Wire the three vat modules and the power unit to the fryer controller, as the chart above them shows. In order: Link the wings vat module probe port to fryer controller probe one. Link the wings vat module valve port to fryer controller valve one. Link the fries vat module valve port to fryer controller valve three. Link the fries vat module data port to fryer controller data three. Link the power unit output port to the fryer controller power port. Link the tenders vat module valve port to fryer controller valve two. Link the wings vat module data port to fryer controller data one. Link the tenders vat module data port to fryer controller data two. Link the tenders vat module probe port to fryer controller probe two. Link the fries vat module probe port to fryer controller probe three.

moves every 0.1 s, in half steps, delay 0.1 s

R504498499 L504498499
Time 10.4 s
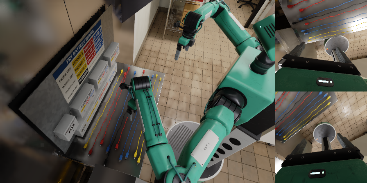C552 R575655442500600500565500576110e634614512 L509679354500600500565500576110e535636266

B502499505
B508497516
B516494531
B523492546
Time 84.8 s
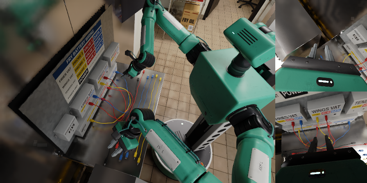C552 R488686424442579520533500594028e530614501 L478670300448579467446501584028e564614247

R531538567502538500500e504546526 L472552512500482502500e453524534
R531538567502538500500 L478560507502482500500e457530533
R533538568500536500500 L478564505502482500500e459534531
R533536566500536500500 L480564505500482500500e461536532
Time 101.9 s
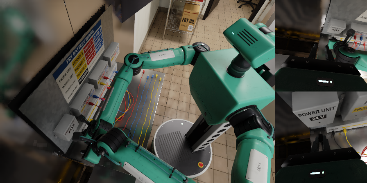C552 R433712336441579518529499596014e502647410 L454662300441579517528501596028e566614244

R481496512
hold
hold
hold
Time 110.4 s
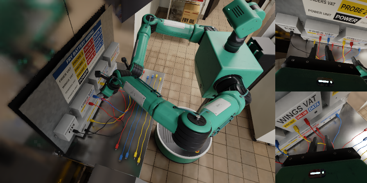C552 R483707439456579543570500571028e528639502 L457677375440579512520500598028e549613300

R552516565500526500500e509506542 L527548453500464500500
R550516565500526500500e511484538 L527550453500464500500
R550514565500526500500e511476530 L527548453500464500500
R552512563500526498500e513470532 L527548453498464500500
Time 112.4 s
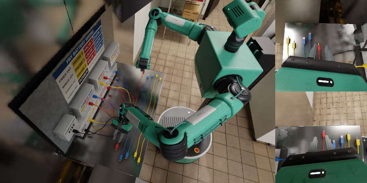C552 R525740499509579561599499487028e544647540 L479737334474579444409500542028e541644301

R513542526500516502500 L506542496500478500500
R508526516500510500500 L504526498500486500500
R504510508 L502512498
L502502498500498500500
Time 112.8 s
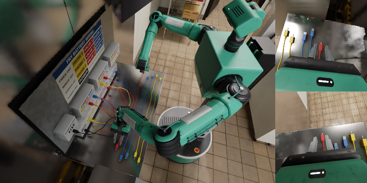C552 R527749504515579560597500476028e547654544 L480746333483578440404500528028e538652306

hold
L502498500
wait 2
R502500498
L500498498
R500498498
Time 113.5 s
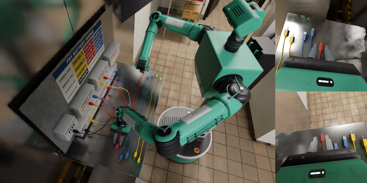C552 R528749504515579560597500476028e547654544 L479746333483578440404500528028e538652306

hold
R502498500
hold
R504508502500502500500 L502508500
R506524506500506500500 L500524500502498500500
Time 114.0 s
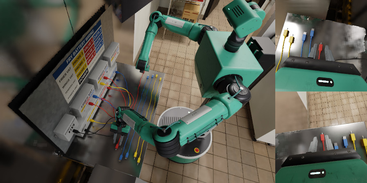C552 R527749504515579560597500476028e547655544 L479746333483578440404500528028e537653306

R508536508500506502500 L498538500
R506542506 L498542500500498502500e491526520
R504536504498502500500 L502536500
R502522502 L502522500
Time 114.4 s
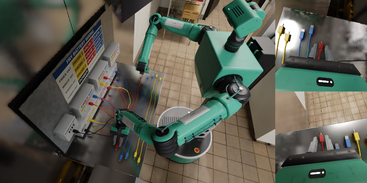C552 R529757505517579559596500473028e547660543 L479755333484579440403500526028e536658309

R502510500 L502510500
R502504498
hold
hold
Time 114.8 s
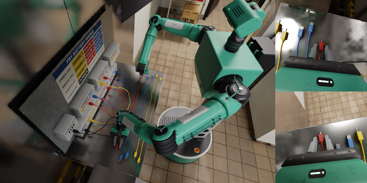C552 R529759505517579559596500472028e547661543 L479757333484579440404500526028e536659309

L502502500
L502506500
R502498500500500500500 L502498500
hold
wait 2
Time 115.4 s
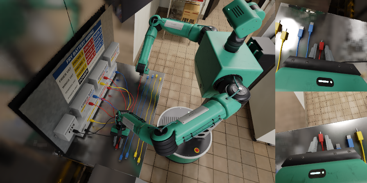C552 R529759505517579559596500473028e547661543 L479757333484579440404500526028e536659309

hold
hold
R500498500500500500472 L500498500500500500472
hold
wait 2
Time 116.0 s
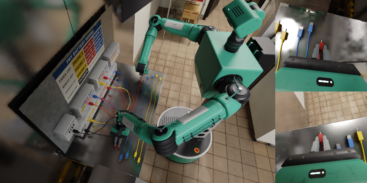C552 R528759505517579559596500473014e547661543 L479757333484579440404500526014e536659309

L502496502
R502490496 L504490504
R500480494 L504478508
R498468492500496500500 L502462516500506500500
R494460490500490500500 L503450526500512500500
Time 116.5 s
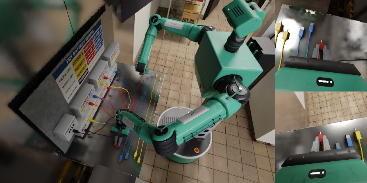C552 R528755504516579559597500474014e547659543 L479752335482579441404500528014e536656309

R488456490500482500500 L501442538500520500500e496464502
R484456492500476500500 L497438548500528500500e494460506
R482458496500472500500 L495438552500532500500e494462506
R480460497500468500500 L495438554500534500500
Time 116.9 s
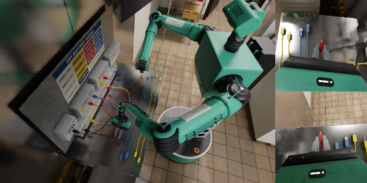C552 R524746502506579561600499491014e546652543 L478739345471579446411500546014e536648309

R480460495500468500500 L495438556500536500500
R480458495502468502500 L495436556500536500500e496460510
R480458495502468502500 L495438556500536500500
R480460495500468500500 L497442558500536500500
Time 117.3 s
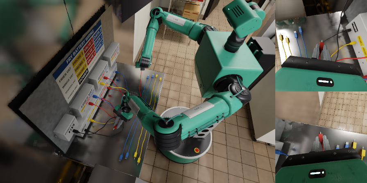C552 R519737501490579561599500516014e547645544 L477726357458579455428500569014e536639309

R480460495500468500500 L500450562500536500500
R480458495500468500500 L500460568500536500500e494476516
R480458493500468500500 L504474576502536500500e489482528
R480460493500468500500 L508486580502536500500e487488530
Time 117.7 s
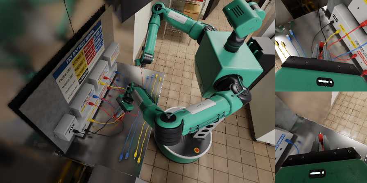C552 R514728500476579556592500540014e549638546 L476718373447579469449500586014e535633313

R480458495500468500500 L508492584500536502500
R480458493500468500500 L510496586500536502500
R478462491500468500500 L510496586502536500500e485502534
R476466491500468502500 L510496584502536500500e485496540
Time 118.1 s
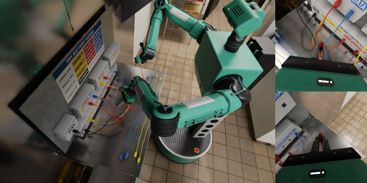C552 R509720498463579549579499561014e553632550 L478717392440579484475500597014e531632320

R472470489500468502500 L508500582500536500500
R466474487500466500500 L504508580500536500500
R462478485500466500500e512496510 L496522574502536500500
R460482485500468500500e512510514 L488536566502536500500
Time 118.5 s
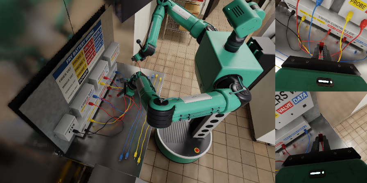C552 R502715496453579539563500577014e556629552 L478718408438579499499501600014e529633327

R460482483500468502500e512508516 L482546558502534500500
R460482483500468502500 L477550553502530500500
R460482485500468500500 L469550543502524502500e489536534
R460484487500472500500 L461550533500516502500e489536540
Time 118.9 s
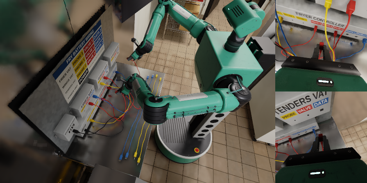C552 R492711492444579525540500592014e559629555 L472730422440579515525500597014e526641336

R456488493500478500500 L455548523500508500500e491540538
R450494501500484500500 L450546515e493540538
R446500507 L450544511e495540536
R450504511 L456538509e495536538
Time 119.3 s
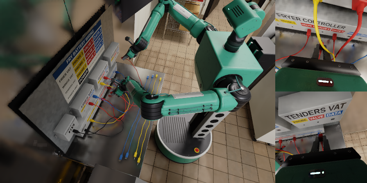C552 R480710493442579518528500596014e559628554 L461741426441579517528500596014e524649344

R464504509 L468528507
R478500505 L480516505
R492496502
L500500498
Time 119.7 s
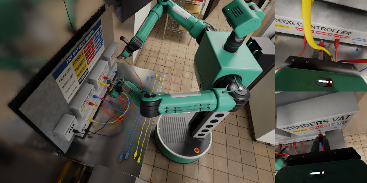C552 R475711494441579518529500596014e557629553 L455745428441579517528500596014e524653348

hold
hold
hold
R502498498500498500500
R502498496 L504498496
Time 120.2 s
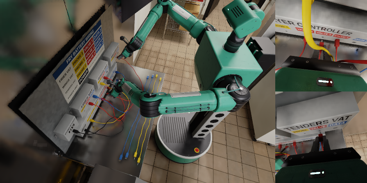C552 R475711494441579517528500596014e557629553 L455745428441579517528500596014e524653348

hold
hold
hold
R500498498 L500498500
R498498498 L496500500500498500500
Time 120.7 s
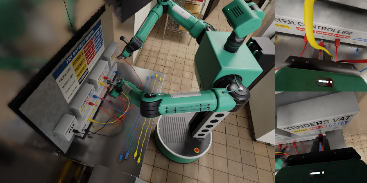C552 R475711494441579517528500596014e557629553 L455745427441579517528500596014e524653348

R496498498 L494500502
R494498500 L492498502
R494498500 L492498502498500500500
R494496500 L494498502
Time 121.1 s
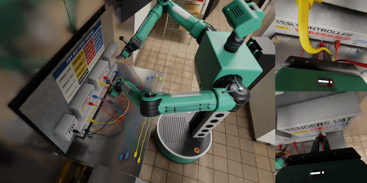C552 R473712495442579517528500596014e557629553 L453745428441579516527500596014e524654350

R492496500 L492498500
R490496500 L492498500
R488496502 L492498500
R486496502 L490498500
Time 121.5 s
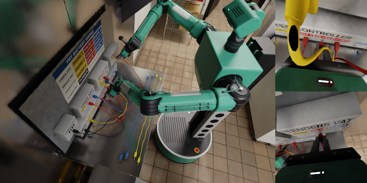C552 R472712495442580517528500596014e557629552 L452745429441579516527501596014e523654351

R486496502 L486498502
R484496502 L484498502
R480498505 L484498502
R478498505 L480500503
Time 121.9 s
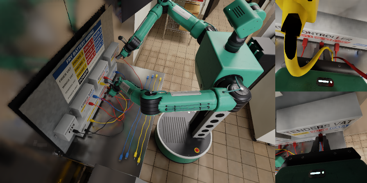C552 R472712495443580517528499596014e556630552 L451745429442580516527501596014e524655353

L480500503
R484496502
hold
hold
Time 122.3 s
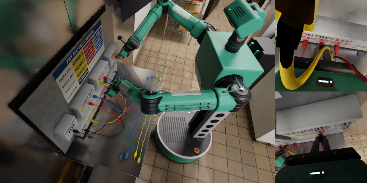C552 R471712495443580517528499596014e556630552 L450745429442580516527501596014e523655353

R496496500 L498498498
R504496498 L506498498e500492498
R506496498 L508498498
R506496498
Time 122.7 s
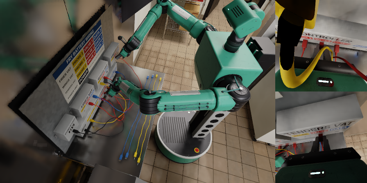C552 R471712495442579517528500596014e556629552 L450745429441579516527501596014e523654352

hold
hold
R506494496500500500514 L506498496500500498514
hold
hold
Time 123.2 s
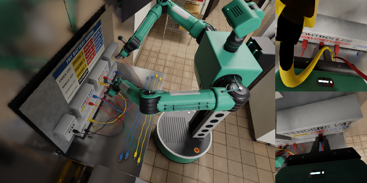C552 R471712495441579517528500596018e556629553 L450746429441579516527501596026e523654352

R502498500
R504498498 L504496498
R510492496 L512490496
R526484491 L524478491
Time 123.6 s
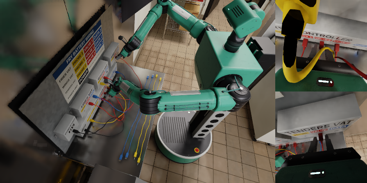C552 R472711495441579517528500596028e557629553 L451745429441579516527501596028e523653351

R548478485 L542466487
R566480480500502500500e512484508 L560454480
R579486478502508500500 L573444476
R581496478502514500500 L579442470500498500500e509452452
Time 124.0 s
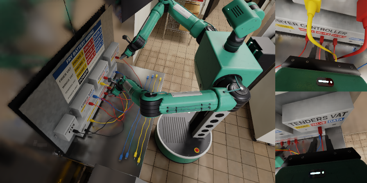C552 R483707492442579518529500596028e560626555 L461737426441579516527501596028e524646342

R574504482500522500500 L577440464500496500500e511452454
R566510488500530500500 L563442452500490500500e515454450
R564514488500534500500 L544448433500482500500e519462444
R562514488500536500500 L526454413500474500500e522468437
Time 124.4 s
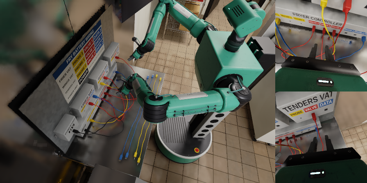C552 R499709489446579528546500589028e557627552 L477725417440579513522501598028e528635330

R562514490500538500500 L511456402500468498500e524472439
R564514490500538498500 L509458394500464498500e528474437
R562514490500536498500 L511464392498462500500e530478437
R562514490502536500500 L517474390498462500500e532486437
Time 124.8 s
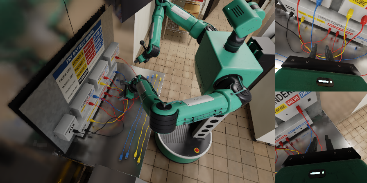C552 R513712487456579542569500572028e550630546 L480715396439579498498500600028e534629316

R562514490502536500500 L523484391500464500500e534492439
R562516490500536500500 L527490389500462500500e536496439
R560518490500536500500 L533496389498462500500e537498443
R552526495500536500500 L535500391498464500500e539504445
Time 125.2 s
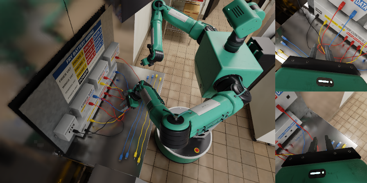C552 R526716485469579553586500550028e545636540 L485712372441579482470500595028e543628301

R538536497500536500500e481532476 L531500391500464500500e543506443
R524546501500536500500e481518472 L523502391500462500500e543514445
R514552506500536500500e483518476 L509506394498462500500e541536447
R510556506500536500500 L495512394498464500500
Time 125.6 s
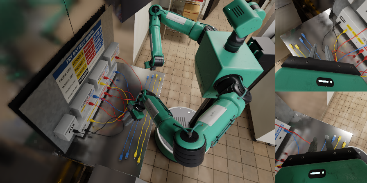C552 R533723484483579559596500528028e541640535 L491713351447579468448500585028e551629291

R508560506498536500500 L481516392500464500500
R508560508498536500500 L477522403500464500500
R510558508500536500500 L482534416498464500500e502518496
R508554506500534500500 L488554436498464500500e484524510
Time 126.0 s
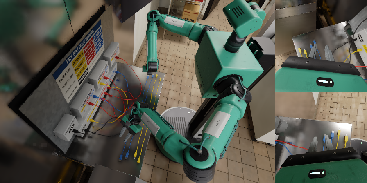C552 R534736485500579562600500500028e540649534 L488717328459579455426500568028e558636282

R506548506498528500500 L495576462500464500500e469538525
R506534504498520500500 L501590478500464500500e461548533
R506520502500512500500 L504592488500468500500e461552535
R502508502500506502500e498506494 L504578492500474502500e469546533
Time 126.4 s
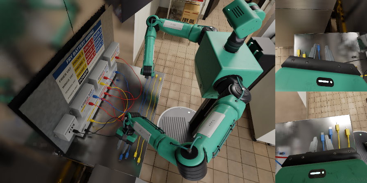C552 R536747486514579560597500477028e540658533 L486736317475579444409500542028e551646288

L506556496500480502500
L504530498500488500500
hold
R502498500
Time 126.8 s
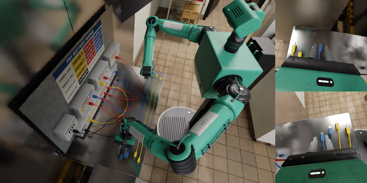C552 R536748487515579560597500476028e540658533 L487747315482579441404500529028e548652291

hold
hold
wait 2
R502500504 L502496504
hold
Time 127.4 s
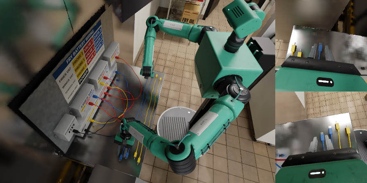C552 R536748487515579560597500476028e540658533 L487747316482579441405500530028e548652291

hold
hold
R504516504500504500500 L498516500500498500497
R506532508500506500500 L496534500500496500500
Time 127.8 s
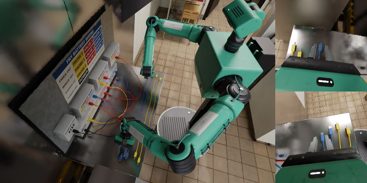C552 R536750487515579560597500475028e540659533 L486748316482579441404500529025e548653292

R506542508500504500500 L498542500500496500500
R504542504500502500500 L500538500500496502500e488520516
R504530502500502500500 L502528500
R502516500 L502516500500500500500
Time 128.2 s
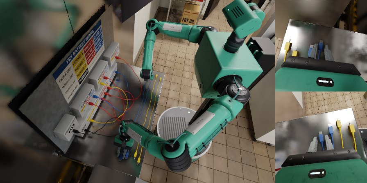C552 R537758488517578560596500472028e541664532 L486756316483579441404500527025e546657295

L504506500
hold
hold
L502498500
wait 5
R502500500498500500472 L502498500500500500475
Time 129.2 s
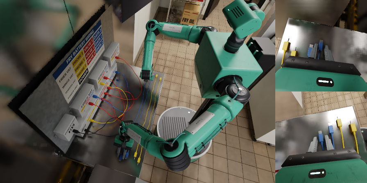C552 R537759488517578560596500472028e541665532 L486757316483579441404500527025e546658295

hold
hold
hold
hold
R500494500 L500494502
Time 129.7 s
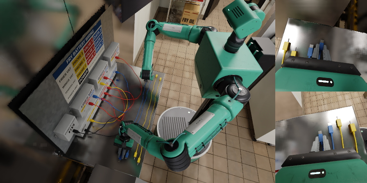C552 R537759488517579559596499472014e541665532 L486757315484579441404500527014e546658295

R500486498 L502488506
R496472492500496500500 L502474510500502502500
R492460488500492500500 L502462516500504502500
R484454484500484500500 L501456528500510500500
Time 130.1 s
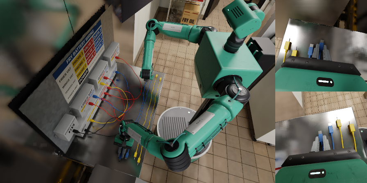C552 R536755487516579559597499475014e540661532 L486753317482579441404499528014e546655294

R476454485500476500500 L497454538498518500500
R472456485502470500500 L493452546498524500500e488472512
R468456485502466500500 L491450552500526500500e490470510
R466456485500464502500 L489450554500528500500e490474508
